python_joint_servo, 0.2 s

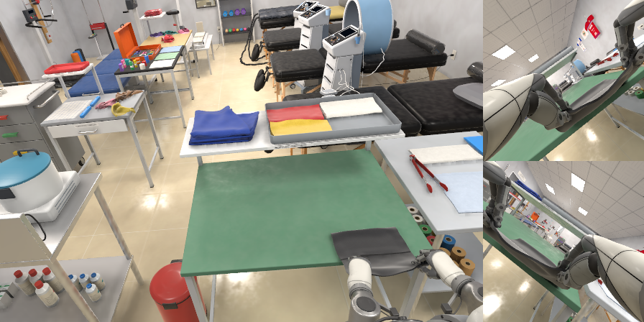R joints 25 37 -80 129 -45 -83 84, 476 -57 84, 61 10 -79, 78 12 62, 0, tips 17 43 134, 27 57 136, 4 54 136, -11 52 132. L joints 19 56 -72 131 -45 -61 92, 485 142 84, 60 -17 -78, -75 21 -62, 0, tips 17 -41 134, 26 -53 135, 3 -51 135, -11 -48 130. Torso joints 683. Base. Camera -148 493 1028, 82 0 -57, -7 -99 -10
right.servo_j([0.428, 0.647, -1.393, 2.247, -0.786, -1.446, 1.474])
right.gripper.move(0.000)
right.move_thumb(0.017, 0.043, 0.134)
right.move_index(0.027, 0.057, 0.136)
right.move_middle(0.004, 0.054, 0.136)
right.move_ring(-0.011, 0.052, 0.132)
left.servo_j([0.325, 0.977, -1.257, 2.293, -0.793, -1.072, 1.614])
left.gripper.move(0.000)
left.move_thumb(0.017, -0.041, 0.134)
left.move_index(0.026, -0.053, 0.135)
left.move_middle(0.003, -0.051, 0.135)
left.move_ring(-0.011, -0.048, 0.130)
torso.move(0.683)
base.move(0.000, 0.000, 0.000)

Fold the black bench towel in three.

right.servo_j([0.424, 0.632, -1.392, 2.303, -0.739, -1.501, 1.414])
right.move_thumb(0.022, 0.079, 0.116)
right.move_index(0.019, 0.031, 0.125)
right.move_middle(0.005, 0.043, 0.129)
left.servo_j([0.334, 0.981, -1.272, 2.363, -0.718, -1.138, 1.545])
left.move_thumb(0.022, -0.078, 0.116)
left.move_index(0.019, -0.032, 0.126)
left.move_middle(0.006, -0.041, 0.129)
left.move_ring(-0.011, -0.052, 0.132)
